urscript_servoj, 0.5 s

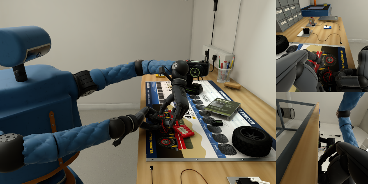R joints 100 -19 -99 68 -13 0 46, 464 389 917, 53 72 -44, -65 68 34, 10, tips 12 28 123, 25 65 125, 6 45 63, -14 42 57. L joints -36 95 59 99 123 -71 5, 488 406 949, -28 -45 -85, -94 30 15, 49, tips 17 -2 122, 28 -93 126, 6 -44 75, -13 -40 67. Torso joints 209. Camera 907 -133 1333, -69 63 -37, 68 73 -3
servoj([1.7385, -0.3402, -1.7303, 1.1934, -0.2247, 0.0040, 0.7985]) # right
rq_move(228) # right
set_thumb([0.012, 0.028, 0.123]) # right
set_index([0.025, 0.065, 0.125]) # right
set_middle([0.006, 0.045, 0.063]) # right
set_ring([-0.014, 0.042, 0.057]) # right
servoj([-0.6339, 1.6495, 1.0379, 1.7208, 2.1397, -1.2457, 0.0899]) # left
rq_move(124) # left
set_thumb([0.017, -0.002, 0.122]) # left
set_index([0.028, -0.093, 0.126]) # left
set_middle([0.006, -0.044, 0.075]) # left
set_ring([-0.013, -0.040, 0.067]) # left
set_torso([0.209])

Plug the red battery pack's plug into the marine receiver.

rq_move(255) # right
set_thumb([0.019, 0.053, 0.115]) # right
set_index([0.023, 0.040, 0.115]) # right
set_ring([-0.013, 0.042, 0.057]) # right
servoj([-0.6292, 1.6450, 1.0331, 1.7644, 2.0939, -1.2321, 0.0784]) # left
rq_move(204) # left
set_thumb([0.018, -0.025, 0.107]) # left
set_index([0.027, -0.074, 0.108]) # left
set_ring([-0.014, -0.040, 0.066]) # left
